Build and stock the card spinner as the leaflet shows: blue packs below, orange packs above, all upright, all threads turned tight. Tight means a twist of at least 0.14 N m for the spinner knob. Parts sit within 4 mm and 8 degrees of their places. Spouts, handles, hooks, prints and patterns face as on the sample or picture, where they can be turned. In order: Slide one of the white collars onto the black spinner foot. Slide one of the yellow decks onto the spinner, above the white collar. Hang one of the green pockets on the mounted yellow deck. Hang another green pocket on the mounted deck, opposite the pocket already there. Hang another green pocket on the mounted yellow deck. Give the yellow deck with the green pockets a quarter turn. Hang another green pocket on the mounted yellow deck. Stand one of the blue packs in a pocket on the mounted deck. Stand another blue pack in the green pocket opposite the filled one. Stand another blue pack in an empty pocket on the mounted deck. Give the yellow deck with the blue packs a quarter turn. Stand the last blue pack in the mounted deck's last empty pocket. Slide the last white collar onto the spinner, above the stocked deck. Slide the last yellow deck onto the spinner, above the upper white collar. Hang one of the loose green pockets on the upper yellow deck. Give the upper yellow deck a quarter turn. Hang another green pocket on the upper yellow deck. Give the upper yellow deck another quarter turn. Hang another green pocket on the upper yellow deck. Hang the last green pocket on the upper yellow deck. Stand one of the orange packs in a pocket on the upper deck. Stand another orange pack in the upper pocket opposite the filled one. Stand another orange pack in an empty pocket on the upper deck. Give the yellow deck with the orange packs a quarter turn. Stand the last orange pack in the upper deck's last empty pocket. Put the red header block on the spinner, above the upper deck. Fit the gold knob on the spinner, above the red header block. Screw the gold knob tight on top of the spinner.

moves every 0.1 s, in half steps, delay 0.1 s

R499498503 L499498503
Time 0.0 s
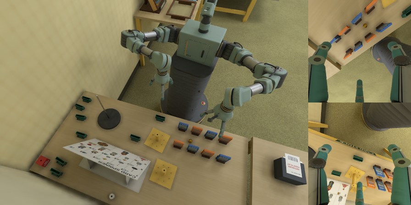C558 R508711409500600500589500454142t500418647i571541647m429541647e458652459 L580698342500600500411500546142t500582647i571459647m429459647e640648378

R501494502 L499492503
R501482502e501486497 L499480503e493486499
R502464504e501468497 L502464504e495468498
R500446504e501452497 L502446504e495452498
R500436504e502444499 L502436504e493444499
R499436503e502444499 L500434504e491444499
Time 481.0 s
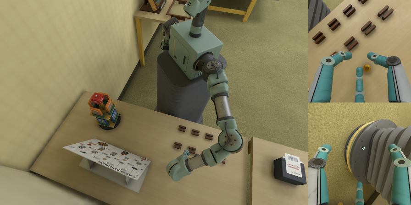C558 R541852527532587463498461408142t500418647i571541647m429541647e524731545 L546750303547580538584473453043t500530646i526485647m474485647e574669304

L481502477450440444500
L479502473447442445500
L477500472445444448500
L479502473447450452500
L487510483461468467500
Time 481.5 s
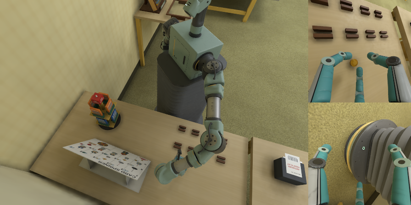C558 R541852527532587463498461408142t500418647i571541647m429541647e524731545 L542751297563570533571430512043t500530646i526485647m474485647e556673307

L495518492480484483500
L503514499
hold
hold
L502498501
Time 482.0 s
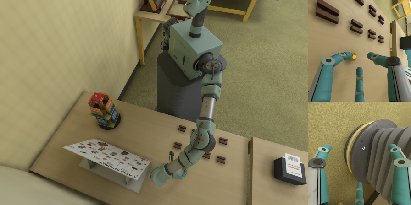C558 R541852527532587463498461408142t500418647i571541647m429541647e524731546 L541754295567567531560426529043t500530646i526485647m474485647e551676308

hold
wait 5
L502492504523520516500
L504488505544540531500
L504484505559556545500
L503484507562560549500
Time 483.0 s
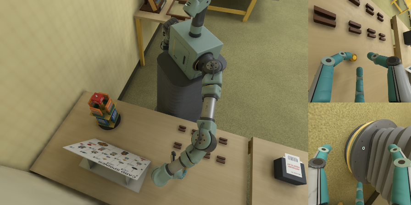C558 R541852527532587463498461408142t500418647i571541647m429541647e524731545 L541753295565569533569429512043t500530646i526485647m474485647e553675308

L505484508561562551500
L505486508558564551500
L505486508555566552500
L504486505554566554500
L504486505551566554500
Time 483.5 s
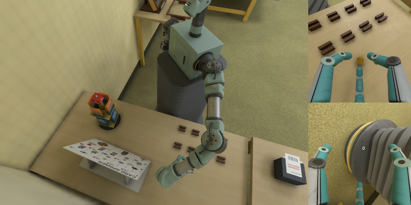C558 R541852527532587463498461408142t500418647i571541647m429541647e524731545 L541750297552576538578475442043t500530646i526485647m474485647e564670305

L504486505549568555500
L505486508546570556500
L505486508546570556500
L505486508543570556500
L505486508539572559500
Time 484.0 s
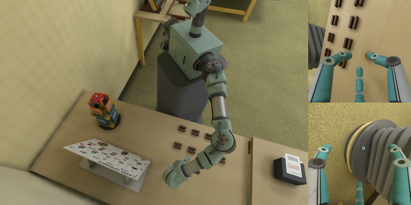C558 R541852527532587463498461408142t500418647i571541647m429541647e524731545 L542748298539581543534531411043t500530646i526485647m474485647e573667304

L505486508537572559500
L504486509536572561500
L503486511533572562500
L501488510530572562500
L500488512527574563500
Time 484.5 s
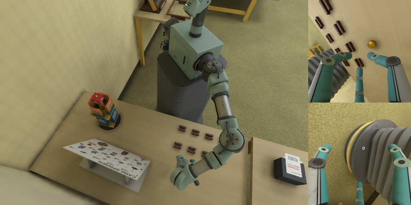C558 R541852527532587463498461408142t500418647i571541647m429541647e524731545 L542746300526584548463555425043t500530646i526485647m474485647e581665304

L500490512525574564500
L501490514522574565500
L499490518519572565500
L495490520516572566500
L493492524515572568500
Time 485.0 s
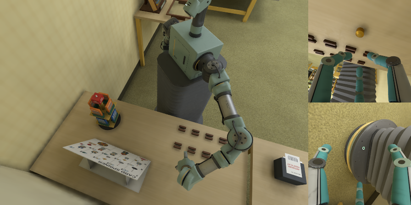C558 R541852527532587463498461408142t500418647i571541647m429541647e524731545 L541744302514584552412535467043t500530646i526485647m474485647e587664305

L491494527513572568500
L491496527510566565500
L493496519505546545500
hold
L500496504
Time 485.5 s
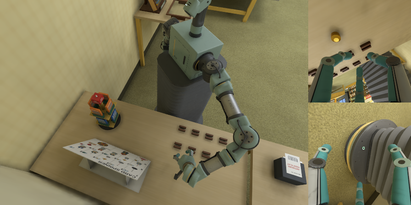C558 R541852527532587463498461408142t500418647i571541647m429541647e524731545 L539743307501582557403488519043t500530646i526485647m474485647e593664306

hold
hold
B499501499
B494505494
B484514483
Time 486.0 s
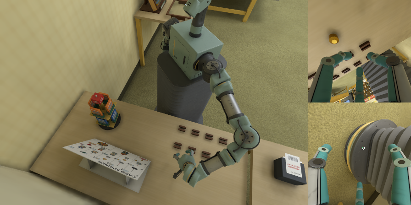C558 R542852527532587462497461408142t500418647i571541647m429541647e526731545 L538743308501582557403486522043t500530646i526485647m474485647e593664306

B473524471
B463533461
B456539455
B454542451
B455541451
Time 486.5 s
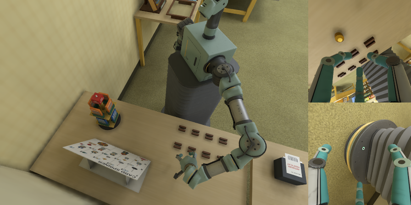C558 R573852522527587459487461409142t500418647i571541647m429541647e554731543 L544743305507582556407485533043t500530646i526485647m474485647e597663298

B459537455
B466530463
B476521474
B487511486
hold
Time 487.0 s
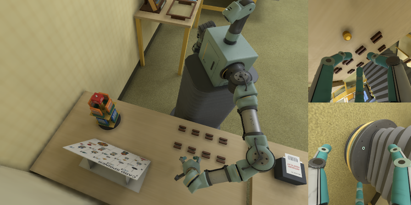C558 R606852512521587456475461411142t500418647i571541647m429541647e594731534 L548743300514582555412485545043t500530646i526485647m474485647e599664285

hold
hold
hold
hold
hold
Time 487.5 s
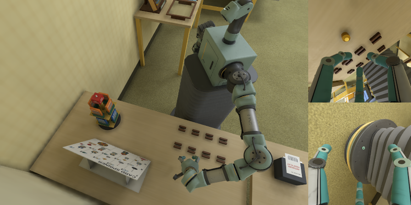C558 R605852512521587456474461412142t500418647i571541647m429541647e594731534 L546743301515582555412486546043t500530646i526485647m474485647e599664285

hold
hold
hold
hold
hold
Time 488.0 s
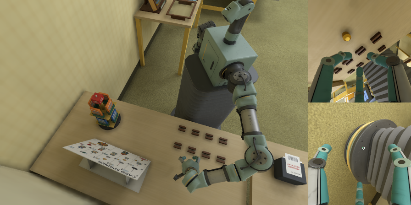C558 R605852512521587456474461411142t500418647i571541647m429541647e594731534 L546743301515582555412485546043t500530646i526485647m474485647e599664285

L498504499507522521500
L492510498513544543500
L490516491516560559500
L492518485516562561500
L495518482515562563500
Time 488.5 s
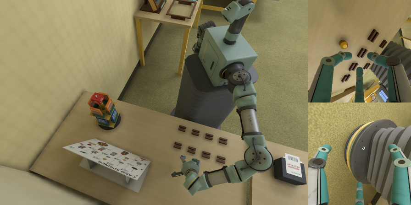C558 R605852512521587456474461411142t500418647i571541647m429541647e594731534 L545746299508581559439457567043t500530646i526485647m474485647e599665285

L495518482513562564500
L497520482511558562500
L496520486509552557500
L498522491505534539500
L499520498501518519500
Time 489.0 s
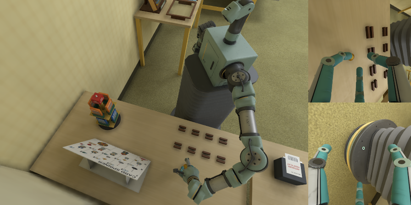C558 R605852512521587456474461411142t500418647i571541647m429541647e594731534 L543751295498576564495436576043t500530646i526485647m474485647e597669286

L502514501
hold
hold
hold
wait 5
L507498506502474478500
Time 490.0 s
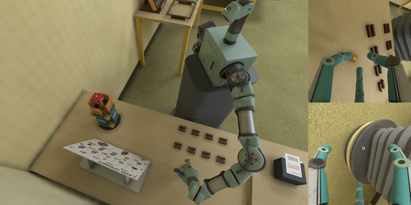C558 R605852512521587456474461411142t500418647i571541647m429541647e594731534 L543753295498577564498436577043t500530646i526485647m474485647e596670286

L514498508503450455500
L522496511501432438500
L529490508500430435500
L531486509500430435500
L533482508500428434500
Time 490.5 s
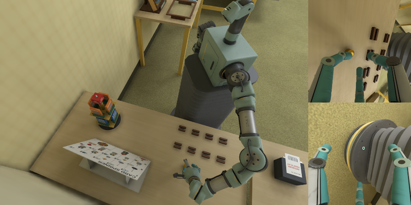C558 R605852512521587456474461411142t500418647i571541647m429541647e594731534 L547753297501576565445446564043t500530646i526485647m474485647e599668286

L533480509500428434500
L536478506500428434500
L535480508499428433500
L538478507499428431500
L535478508497428430500
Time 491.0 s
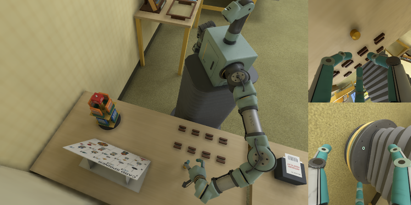C558 R605852512521587456474461411142t500418647i571541647m429541647e594731534 L555749298504575566402489518043t500530646i526485647m474485647e606665285

L535476508497428432500
L535478508497430432500
L538478507497430432500
L537478509495430430500
L535476508495430432500
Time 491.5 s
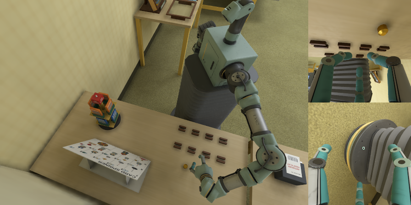C558 R605852512521587456474461411142t500418647i571541647m429541647e594731534 L562745299507574567412536469043t500530646i526485647m474485647e611662285

L535478508493430431500
L536478506493432431500
L537478509493432431500
L535476508493432431500
L535476508491430431500e529490506
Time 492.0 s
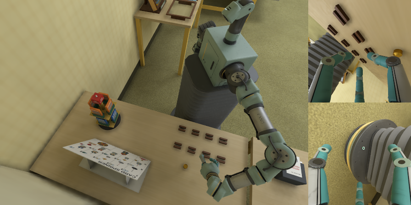C558 R605852512521587456474461411142t500418647i571541647m429541647e594731534 L570740301510573567470567432043t500530646i526485647m474485647e617658286

Re500500500 L534478506492436435500e527494506
L524486505494456455500
L512490503
hold
hold
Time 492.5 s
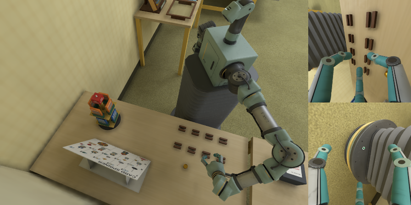C558 R605852512521587456474461411142t500418647i571541647m429541647e594731534 L576737302512572568528563428043t500530646i526485647m474485647e622656287

L501498502500500500500
B501500499
B505496490
L499496502 B514489473
B523481455
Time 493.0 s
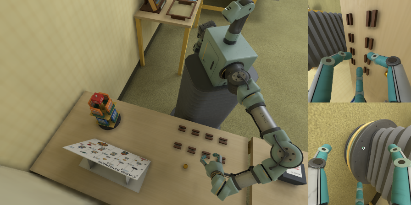C558 R606852513519587455472461412142t500418647i571541647m429541647e595731536 L571737303514572568526564427043t500530646i526485647m474485647e615656288

B530476442
B533473437
B531474439
B526478449
B517486465
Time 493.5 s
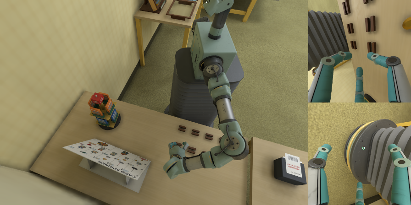C558 R604852521511587452455461419142t500418647i571541647m429541647e598731543 L529737322528572564512563423043t500530646i526485647m474485647e576656296

B508494484
hold
hold
hold
hold
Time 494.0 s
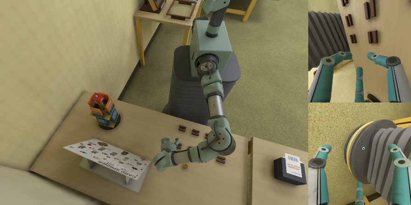C558 R606852522508587452452461421142t500418647i571541647m429541647e600731546 L523737326530572563508563423043t500530646i526485647m474485647e563656300

hold
hold
hold
hold
hold
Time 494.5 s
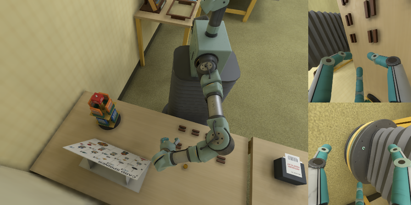C558 R605852522509587452452461421142t500418647i571541647m429541647e600731546 L522737326530572563508563423043t500530646i526485647m474485647e562656300

hold
hold
L514496480490478480500
L529494458481456458500
L535494443473440444500
L533494442473438442500
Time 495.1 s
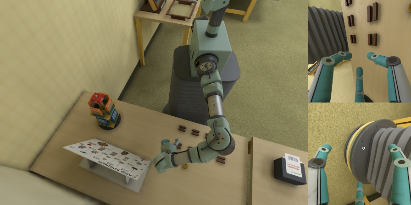C558 R605852522509587452452461421142t500418647i571541647m429541647e600731546 L525736322531572563531554422043t500530646i526485647m474485647e564656300

L529496442471438442500
L527496444471438440500
L527498446471438438500
L527500448471438438500
L527506450469438440500
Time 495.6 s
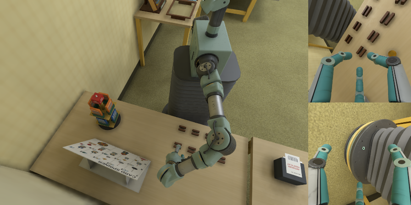C558 R605852522509587452452461421142t500418647i571541647m429541647e600731546 L531736308534570563582510444043t500530646i526485647m474485647e562656300

L525510456467438440500
L523514462467438440500
L522520468467438438500
L520526474465438437500
L518532480465438439500
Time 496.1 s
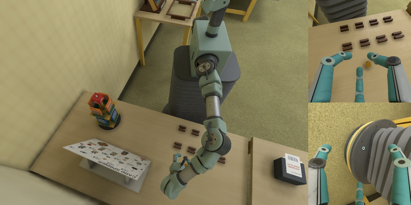C558 R605852522509587452452461421142t500418647i571541647m429541647e600731546 L536739299537569562592462488043t500530646i526485647m474485647e558659301

L516534484465440439500
L518538486465440441500
L516538488465442441500
L516538488467448448500
L510532492479464464500
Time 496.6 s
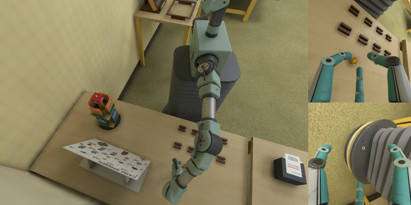C558 R605852522509587452452461421142t500418647i571541647m429541647e600731546 L540749295540567562551427546043t500530646i526485647m474485647e550667302

L506528496
L504516500
L502506502
hold
hold
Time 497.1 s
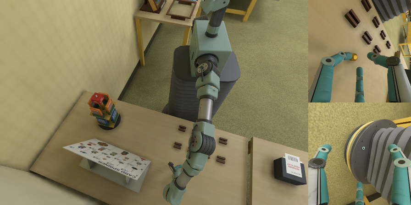C558 R605852522509587452452461421142t500418647i571541647m429541647e600731546 L541754294541567562537426556043t500530646i526485647m474485647e548671303

hold
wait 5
L504500506498486500500
L508504510496470502500
L512508512494460502500
L512508512496458502500
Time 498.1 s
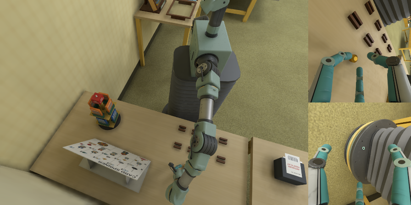C558 R605852522509587452452461421142t500418647i571541647m429541647e600731546 L542755295531568566529427562043t500530646i526485647m474485647e551669302

L510508514500458500500
L510512514502458500500
L508520512502464500500
L508526508502470500500
L504530506502482500500
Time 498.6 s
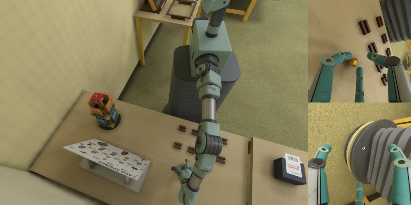C558 R605852522509587452452461421142t500418647i571541647m429541647e600731546 L543759298510568573509426567043t500530646i526485647m474485647e554670302

L502526504
L500518504
L502506502
hold
hold
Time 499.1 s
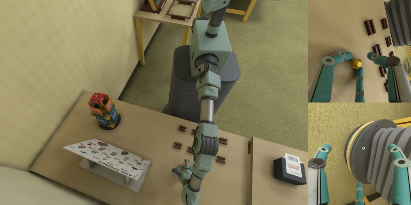C558 R605852522509587452452461421142t500418647i571541647m429541647e600731546 L543763298507567574507426567043t500530646i526486646m475486647e553674303

Lt500492500i496502500m504502500
L502498502500500500500t500490500
Lt500495500i496502500m505502500
Lt500496500i496502500m505502500
Li496502500m505502500
Lt500499500i499500500m501501500
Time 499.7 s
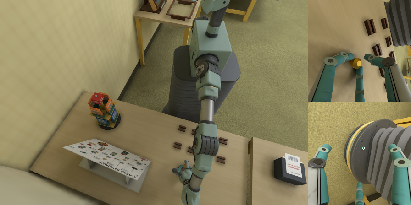C558 R605852522509587452452461421142t500418647i571541647m429541647e600731546 L543763298507567574506426567029t500521647i521489647m480488647e553674303

Lt500497499i495502498m505503498
Lt500494497i491504496m509505495
Lt500494497i491505496
Lt500495498i490505496m510505496
hold
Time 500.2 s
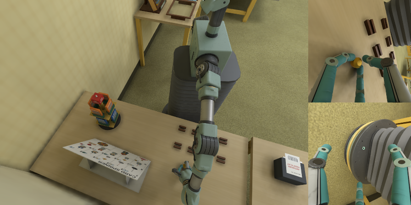C558 R605852522509587452452461421142t500418647i571541647m429541647e600731546 L543763298507567574506426567021t500515644i519491646m482491645e553674303

hold
Li491502497m509502497
Li492502497m508501497
Lt500500501i493501497
Li493501498m507501498
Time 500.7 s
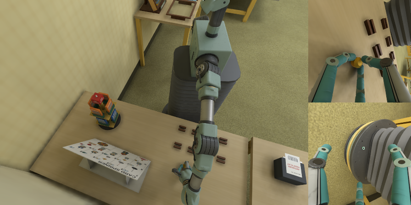C558 R605852522509587452452461421142t500418647i571541647m429541647e600731546 L543763298507567574506426567020t500514644i519492646m482492646e553674303

L498488504500502502500t500501500i494501498m506500498
L496470506500504504500t500502500i495500498m505500498
L486450516500516514500t500503501i496500499m504499499
L474438532502532530500t500505502i498499501m501498501
L463440551503548546500i497499501m502498501
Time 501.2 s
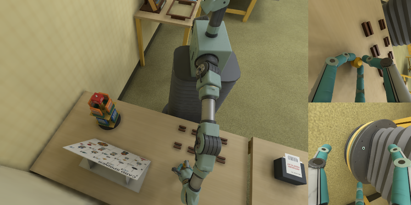C558 R605852522509587452452461421142t500418647i571541647m429541647e600731546 L542759299508568573511426567022t500516645i519491646m481491646e555669302

L469456552503548546500
L483476534504532528500i496500499
Li496500499m504501499
Li495501499
Lm505501498
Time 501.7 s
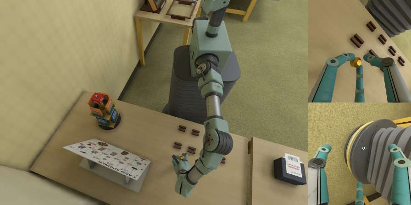C558 R605852522509587452452461421142t500418647i571541647m429541647e600731546 L537751307511568572547432557026t500520646i519489648m480489648e560658300

L502496502500500500500i495502498m506502498
L502496502
Lm506502498
Li494501497m507502497
L500498502
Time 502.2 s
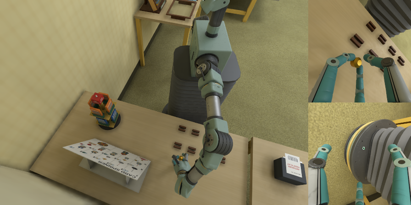C558 R605852522509587452452461421142t500418647i571541647m429541647e600731546 L537751307511568572547432557026t500520646i519490647m481489648e560658300

L500506502498500492500m507502497
L498514502498500480500i494502498m507502497
L496524502496500472500i493502498
L496528502496500468500m508502497
L496530502496500470500
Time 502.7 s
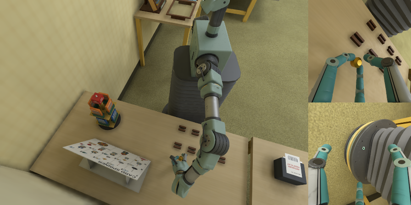C558 R605852522509587452452461421142t500418647i571541647m429541647e600731546 L537755307519567571538428557025t500520646i519490647m482490647e555664301

L496530502498500472500i492502497
L498528502498500480500
L500526502i491502497
L502516502m509501497
Li491502497
